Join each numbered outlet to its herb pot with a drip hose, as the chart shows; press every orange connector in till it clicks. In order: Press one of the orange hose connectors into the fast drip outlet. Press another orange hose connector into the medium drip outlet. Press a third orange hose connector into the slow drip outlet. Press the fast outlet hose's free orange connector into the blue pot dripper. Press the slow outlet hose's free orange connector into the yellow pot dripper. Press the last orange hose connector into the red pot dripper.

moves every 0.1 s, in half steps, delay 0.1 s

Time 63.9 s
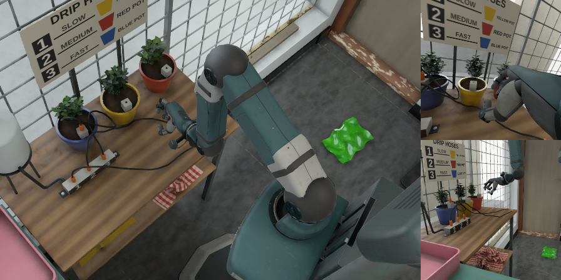C562 R505832440445582518482467593018t517523606i517570608m506543575e539712409

R571526516510496467500
R571530518508496464500
R573532518508496464500
R573534518508496466500
R575536518506494466500
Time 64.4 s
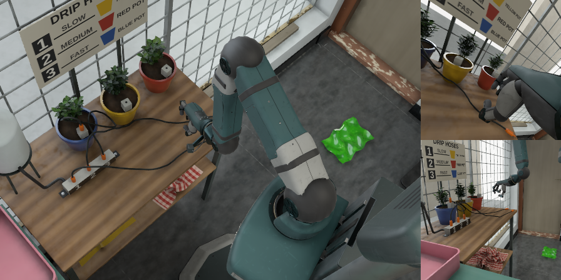C562 R525841445473593524467467589018t517523606i517570608m506543575e548714415

R575536520504494464500
R575538520504492464500
R571540520502492466500
R569544520500490466500
R563546520500490468500
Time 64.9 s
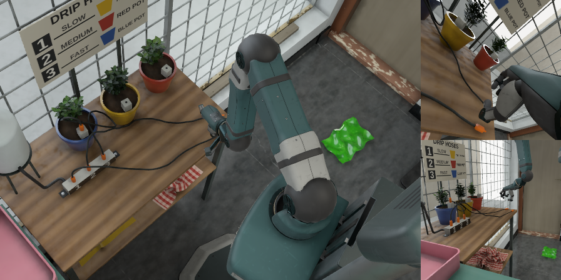C562 R546852450502597526451479585018t517523606i517570608m506543575e558719422

R555546519500488470500
R543544517500488474500
R531542512497490480500
R521534509499492486500
R514524507499494490500
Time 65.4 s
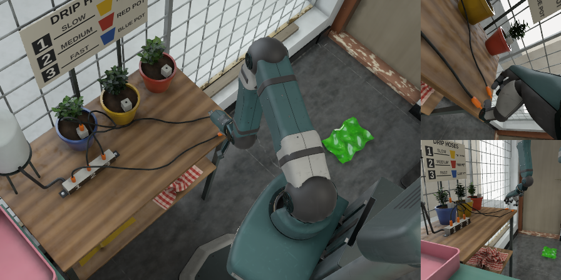C562 R557864454521594526440491579018t517523606i517570608m506543575e564727426

R508512502498496494500
R502504500
hold
hold
R500518500t501503500i501495500
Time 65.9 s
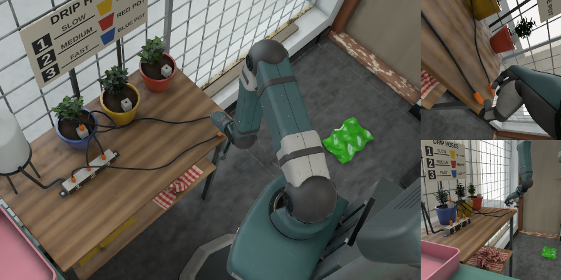C562 R558865454523594526438493578018t517523606i517570608m506543575e565728427

R502536498
R502540498500502502500t500503500i500495500
R500532498t500503500i500495500
R500524498i500495500
R498516498t500503500i500495500
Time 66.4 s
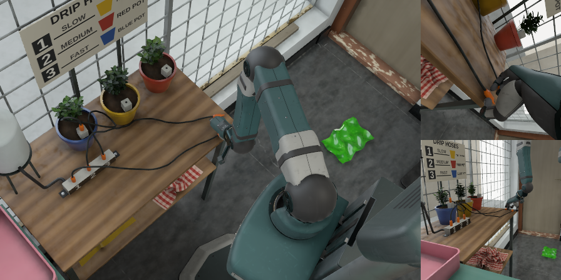C562 R558874454522594526439493579010t517528606i518563608m506543574e565738428

R498508500t500503500i500495500
Rt501503501i501495500
Rt502504501i501495500
Rt501504500i500495500
Rt502504499i501496498m500500499
